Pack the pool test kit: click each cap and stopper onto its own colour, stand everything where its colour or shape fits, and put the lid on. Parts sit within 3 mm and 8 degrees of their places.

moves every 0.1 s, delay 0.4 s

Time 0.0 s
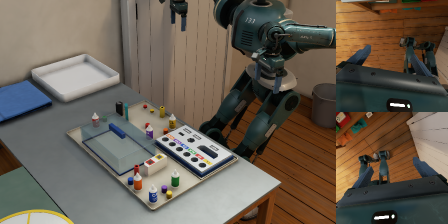C532 R512684757500600500460500592110e542627826 L594686603499600500459499591110e669640605

hold
R500498500 L500498500
R500492500e500492500 L500492500e500492500
R500483500e500483500 L500484500e500483500
R500476500e500477500 L500477500e500478500
R500473500e501476499 L500473500e499478500
R500475500e501478500 L500475500e499479500
R500480500e500480500 L500479500e500480500
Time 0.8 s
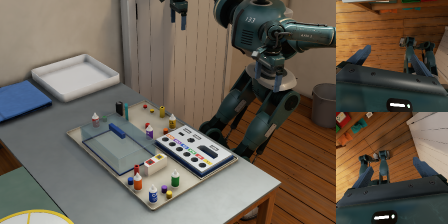C532 R512680757500600500460500592110e542624826 L594683603499600500459499591110e669636605

R500481500e500480500 L500481500e500480500
R500480500e500479500 L500480500e500480500
R500480500e500480500 L500480500e500479500
R500483500e499481500 L500483500e500480500
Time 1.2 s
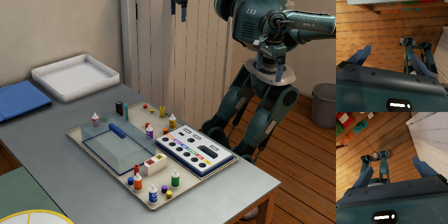C532 R512670757500600500460500592110e543614826 L594672603499600501459499591110e669627605

R500490500e498485501 L500489500e501483500
L500496500
hold
hold
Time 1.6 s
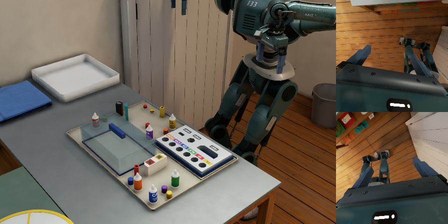C532 R512662757500600500460500592110e543608826 L594665603499600501459499591110e669621605

hold
hold
B502501497
B509506488
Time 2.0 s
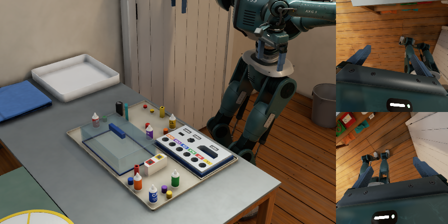C532 R512661757500600500460500592110e542604826 L594663603499600501459499591110e669616605

B521513475
B533520461
B542525450
B548529442
B551530438
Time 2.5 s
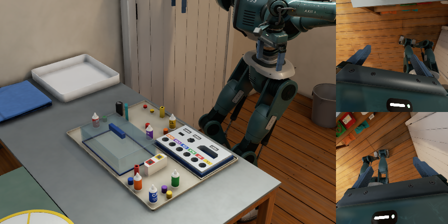C532 R512661758500600500461500592110e543604826 L592663602499600500460499592110e667616603

B552531436
B550529439
B545526446
B537522455
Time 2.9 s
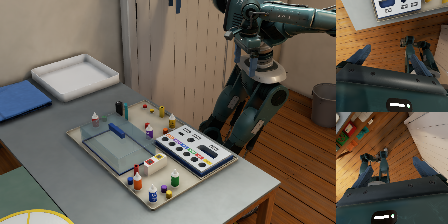C532 R506661755500600500474500597110e546604819 L564663590499600501473499596110e639616581

B526516468
B514509481
hold
hold
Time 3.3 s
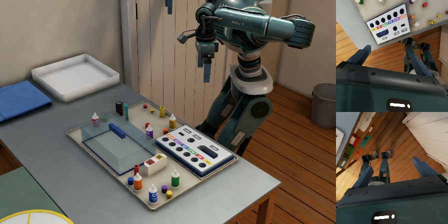C532 R499661754500600500492500600110e550604809 L526663581500600501491499600110e598616559

hold
hold
hold
hold
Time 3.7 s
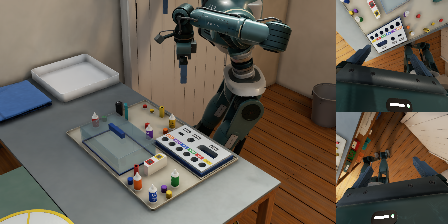C532 R497661754500600500498500600110e551604806 L513663580500600501497499600110e583616553

hold
L495509509500502500460
L490519519500505500460
L486528527500507499460
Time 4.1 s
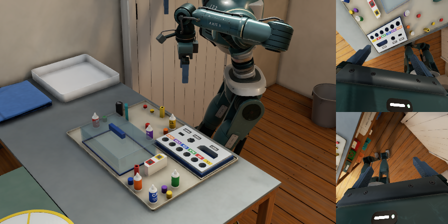C532 R497661754500600500498500600110e551604806 L513663580499600501497499600110e584616553

L484531531500508500460e453547484
L485529528500507500460
L487524523500506500460e451577495
L489521521500505500460e462556503
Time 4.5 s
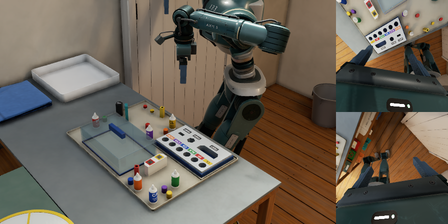C532 R497661754500600500498500600110e551604806 L511668586500600501502499600092e575622550

L487524525500506501500e466540508
L484530531500508500500e465532510
L482534534501509500500e465523512
L482535534501509500500e467517513
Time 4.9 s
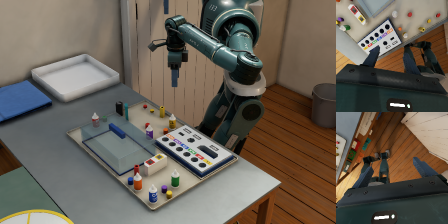C532 R497660754500600500498500600110e551604806 L505680597500600501512499599056e556649548

L483536534500508500500e467518516
L483536534500508500500
L482536534500509501500
L483536533501509501500
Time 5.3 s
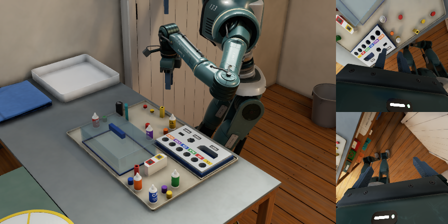C532 R497661754500600500498500600110e551604806 L498693610500600501523499597030e541660553

L483537533501509500500
L483538532500509500500
L484539531500509500500
L485539530501508501500
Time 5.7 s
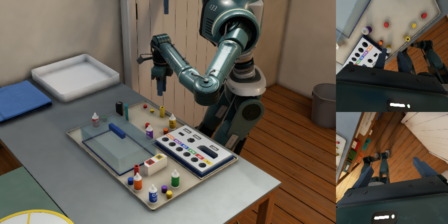C532 R497661754500600500498500600110e551604806 L491708625500600500535500594030e528671563

L487536525500507501500
L491530517500505500500
L494522510
L497513504
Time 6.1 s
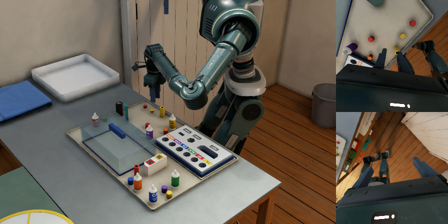C532 R497661754500600500498500600110e551604806 L485722637500600500546499589030e522679572

L499506501
hold
hold
L500500500
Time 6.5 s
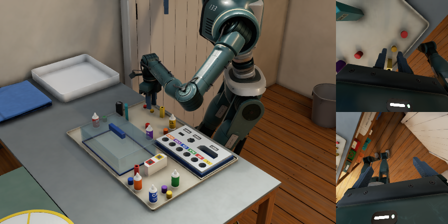C532 R497661754500600500498500600110e551604806 L481736646500600500552499585030e519686580

L502503502500501501500
L504506503
L503508502
L501508501
L501508500
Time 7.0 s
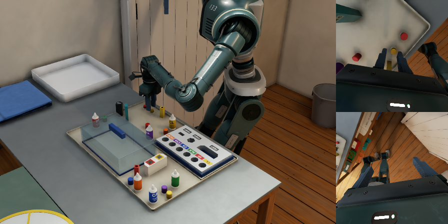C532 R497661754500600500498500600110e551604806 L481737646500600501552500585030e520686580

L500506500
L500504500
hold
L500500500
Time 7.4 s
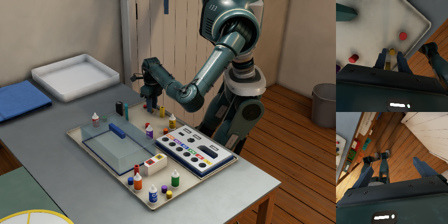C532 R497661754500600500498500600110e551604806 L482740647499600501553500585030e520687580

hold
L500499499500500500470
hold
L500500500
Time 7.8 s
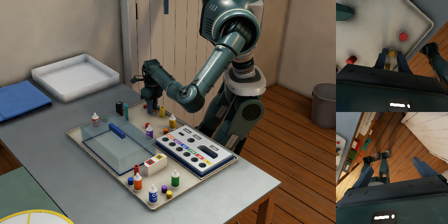C532 R497661754500600500498500600110e551604806 L482742647499600501553500585030e521688580

hold
L500498500
L500487500500498500500
L501474499500494500500
L507465495500489500500
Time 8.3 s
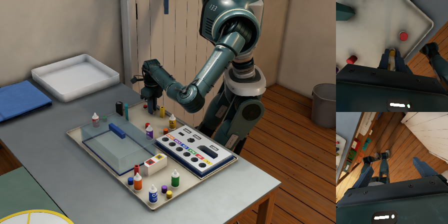C532 R497661754500600500498500600110e551604806 L482741646499600501553500585017e521688580

L515463490500484499500
L521475486500484499500
L523491484500487500500
L519501487500491500500
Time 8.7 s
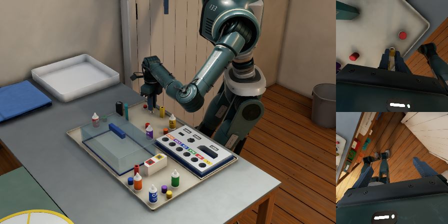C532 R497661754500600500498500600110e551604806 L483734646499600501548500588016e520685579

L512504492500494500500
L506505496500497499500
hold
L501501500500499500500
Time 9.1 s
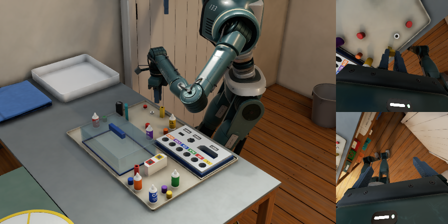C532 R497661754500600500498500600110e551604806 L491725640499600501528499596016e526684572

Le499497499
hold
hold
L500503500
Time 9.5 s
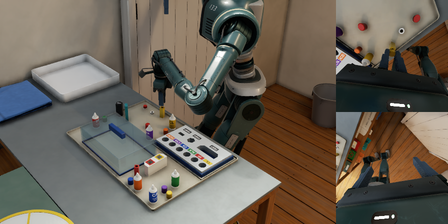C532 R497661754500600500498500600110e551604806 L493727638500600501525499597016e528684571

L501505500
L501506500500501500500
L500507500
L500507500
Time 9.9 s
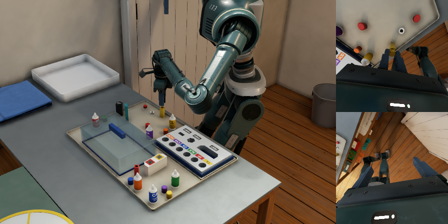C532 R497661754500600500498500600110e551604806 L493727639500600501524499597016e527683571

L500508500
L500510500
L501513500
L501514499
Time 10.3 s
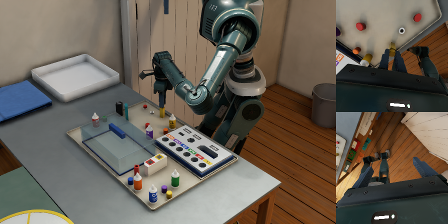C532 R497661754500600500498500600110e551604806 L494730638500600501525499597016e528684571

L501511499
L501501499
L501492499
L501491499
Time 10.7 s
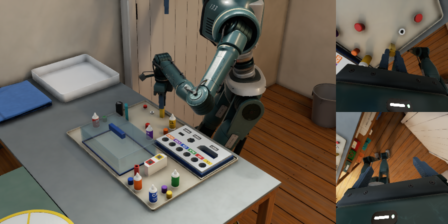C532 R497660754500600500498500600110e551604806 L493731639499600501525499597017e529684571

L501494500
hold
hold
hold
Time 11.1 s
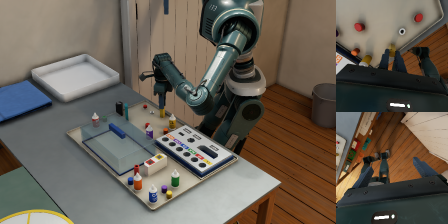C532 R497661754500600500498500600110e551604806 L493729638500600501525499597016e528684571

L501504500501500502500
L502508500501500504500
L502507499
hold
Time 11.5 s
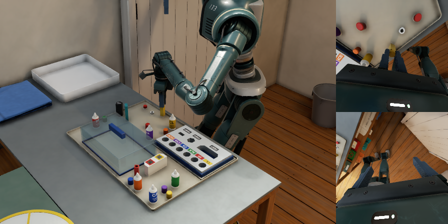C532 R497660754500600500498500600110e551604806 L494729638500600501525499597016e528684571

hold
hold
L500500500500500500514
hold
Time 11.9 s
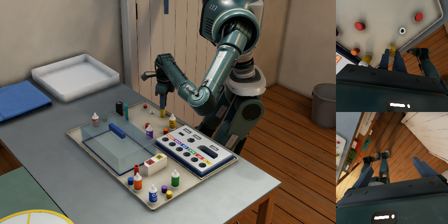C532 R497661754500600500498500600110e551604806 L494731638496600502525499597016e530684570

hold
hold
L498494502500499500500
L494482505500496500500
L484479514500488499500
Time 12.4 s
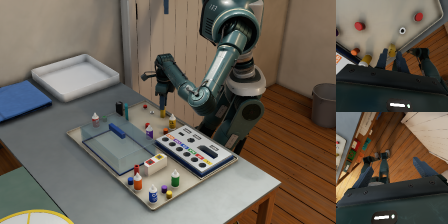C532 R497661754500600500498500600110e551604806 L494731638496600502525499597030e530684570

L470487525500479498500e466503529
L461501533500472497500e462503537
L460514534500470498500e469507540
L469523528500473499500
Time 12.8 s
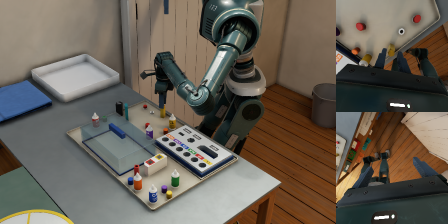C532 R497660754500600500498500600110e551604806 L493728639496600502522499597030e528684571

L481527517500479500500
L491524507500485500500
L496516502500491500500
L499508501
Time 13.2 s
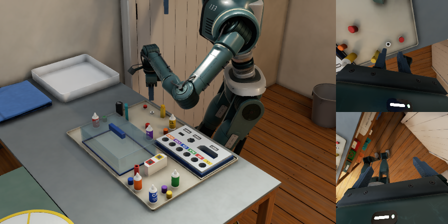C532 R497661754500600500498500600110e551604806 L477728653500600501481499598030e513687589

hold
hold
hold
L501505499
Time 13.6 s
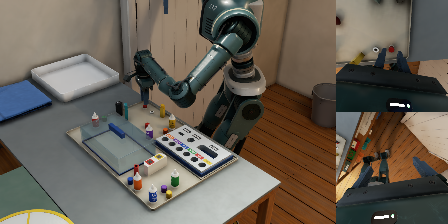C532 R497660754500600500498500600110e551604806 L474736656500600500463500593030e514690592

L501511499
L501512499
L500510500
L500506500
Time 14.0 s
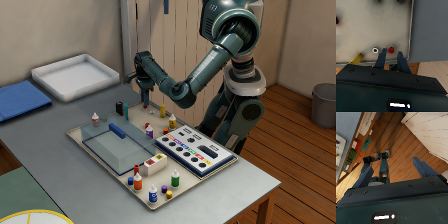C532 R497661754500600500498500600110e551604806 L474737657500600500463500593030e514691592

hold
hold
hold
L500500500500499501470
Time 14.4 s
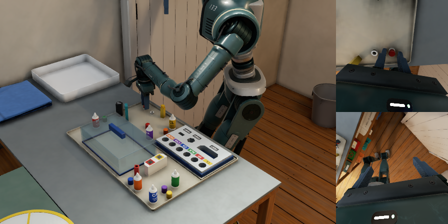C532 R497661754500600500498500600110e551604806 L474741656500600500463500593030e515692592

hold
L500500500500500500500
hold
hold
hold
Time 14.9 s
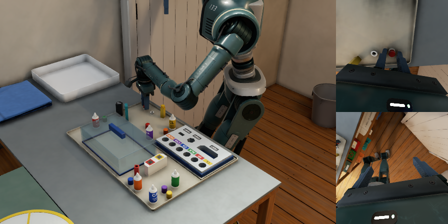C532 R497661754500600500498500600110e551604806 L474742656499600501462499593023e516692592

L500492499500499500500
L500477498500497500500
L499465489500495500500
L500461476500492500500e499484480
L499463462500489500500e502474467
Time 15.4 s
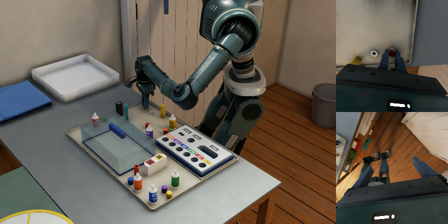C532 R497661754500600500498500600110e551604806 L474741656500600500462499593016e515692592

L499470453500488499500e509473462
L500479449500488499500e518479463
L500485446500488500500
L500491445500489500500
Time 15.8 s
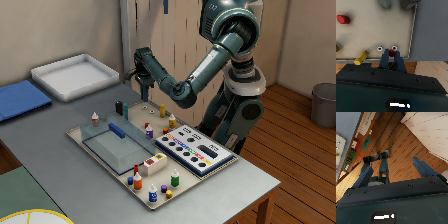C532 R497661754500600500498500600110e551604806 L474727649499600501454499589016e515685584

L499496443500489500500
L499499442499488499500
L499500443499488500500
L500500443500488500500
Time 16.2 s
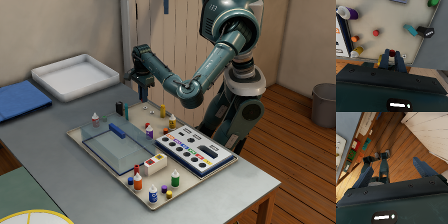C532 R497661754500600500498500600110e551604806 L473718627499600501439499579016e524677569

L500500443500488500500
L499500444499489500500
L499501444499489500500
L499500443500488500500
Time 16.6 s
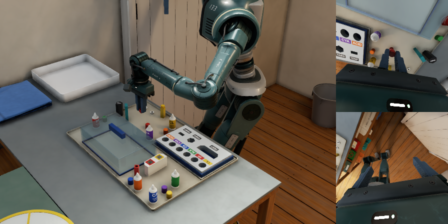C532 R497661754500600500498500600110e551604806 L472718603500600500426499567016e536670558

L500500442500488500500
L499500444500489500500
L500500443499489500500
L500503444499488500500
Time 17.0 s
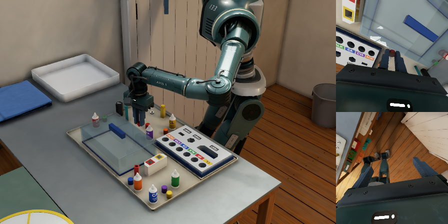C532 R497661754500600500498500600110e551604806 L472718579500600500416500554016e544663553

L500507445499488500500
L499514456500490500500
L499521473500492500500
L499521488499495500500
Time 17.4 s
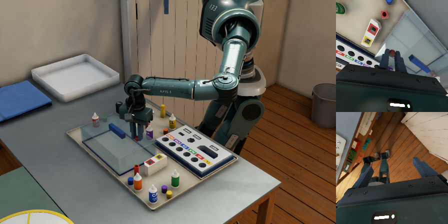C532 R497661754500600500498500600110e551604806 L471719554500600501408500539016e547660551

L500514496499497500500
L500507499
L500503501
hold
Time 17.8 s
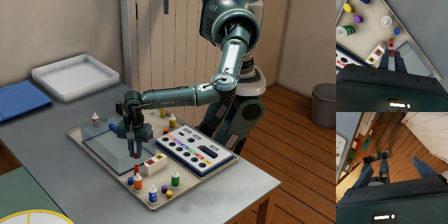C532 R497661754500600500498500600110e551604806 L471726538501600501403500526016e544663553

hold
hold
hold
L501502500500500501500
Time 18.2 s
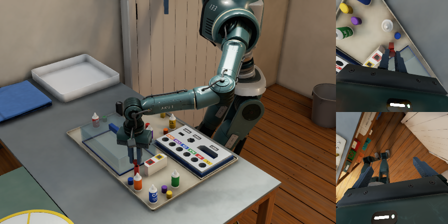C532 R497661754500600500498500600110e551604806 L471728538501600500403500524016e544664553

L502504501
L501506501
L500506500
L500507500
L500508500
L500510500
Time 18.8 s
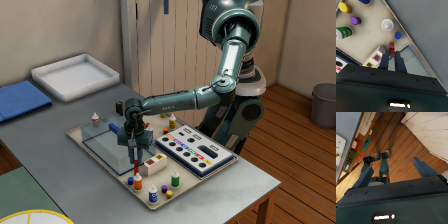C532 R497661754500600500498500600110e551604806 L471729538500600500403500524016e545664553

L500513500
L501514500
L501511500
L500502501
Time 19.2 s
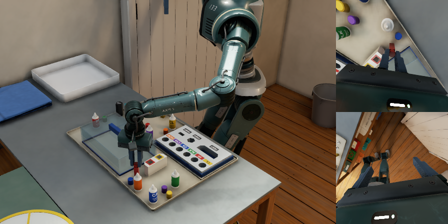C532 R497661754500600500498500600110e551604806 L471732538499600500403499524016e545665553

L500494501
L500492500
L500493500
hold
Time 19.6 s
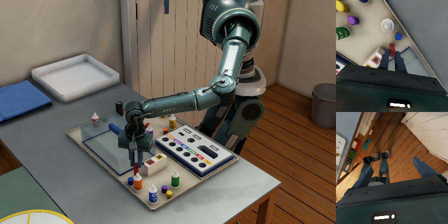C532 R497661755500600500498500600110e551604806 L471732538499600500403499524016e545665553

hold
hold
hold
L500504500499500501500
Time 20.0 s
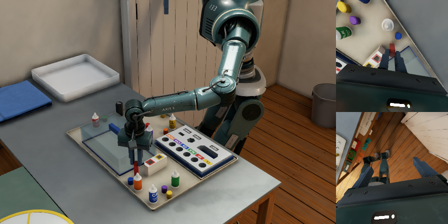C532 R497661754500600500498500600110e551604806 L471730538500600500403500524016e545664553

L500509501
L500507501499500501500
hold
L500501500
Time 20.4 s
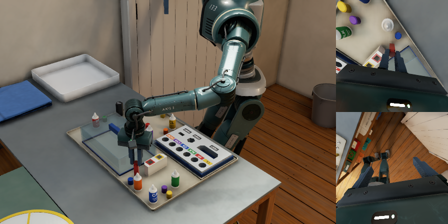C532 R497661754500600500498500600110e551604806 L471730538499600500403499524016e545664553

hold
L500501500500500500516
hold
hold
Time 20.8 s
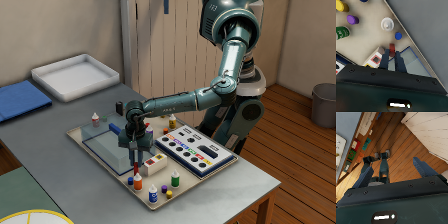C532 R497661754500600500498500600110e551604806 L471732538498600499403499524016e546665553

hold
L500498499
L500486499501499499500
L500472500502497499500
L499460500501494499500
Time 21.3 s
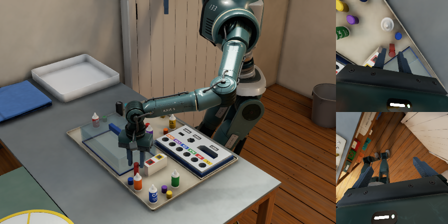C532 R497661754500600500498500600110e551604806 L471732538498600499403499524032e546665553

L497454499500490499500
L490459496500489500500
L484473492500488500500
L486504487500488500500
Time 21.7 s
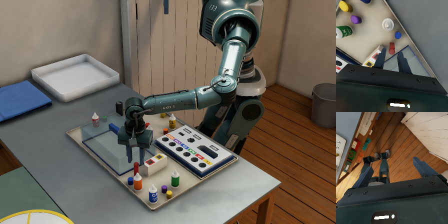C532 R497661754500600500498500600110e551604806 L471724538499600501402499521032e546661552

L493532483500489500500
L499548483500489500500
L502549487500489500500
L502541493500490500500e495511506
